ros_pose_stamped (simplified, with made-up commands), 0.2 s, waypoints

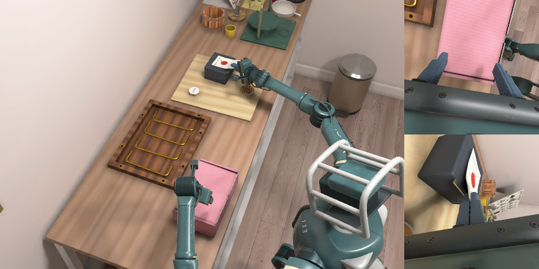R 732 -599 104, 85 -39 -36, 35 -9 93, 0. L 476 104 168, 8 -42 -91, -98 -18 0, 81. Base. Camera 57 747 1436, 34 -54 -77, -85 -53 0
right_pose: {position: {x: 0.7322, y: -0.5987, z: 0.1042}, orientation: {x: 0.679, y: 0.466, z: 0.293, w: 0.485}}
right_gripper: {position: 0.0001}
left_pose: {position: {x: 0.4764, y: 0.1039, z: 0.1679}, orientation: {x: 0.751, y: -0.624, z: 0.166, w: 0.139}}
left_gripper: {position: 0.0812}
base: {forward: 0.0000, left: 0.0000, turn_left: 0.000}

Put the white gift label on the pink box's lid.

right_pose: {position: {x: 0.7335, y: -0.5979, z: 0.1044}, orientation: {x: 0.680, y: 0.466, z: 0.293, w: 0.485}}
right_gripper: {position: 0.0000}
left_pose: {position: {x: 0.4768, y: 0.1038, z: 0.1675}, orientation: {x: 0.751, y: -0.624, z: 0.166, w: 0.139}}
left_gripper: {position: 0.0740}
base: {forward: 0.0001, left: -0.0001, turn_left: 0.000}
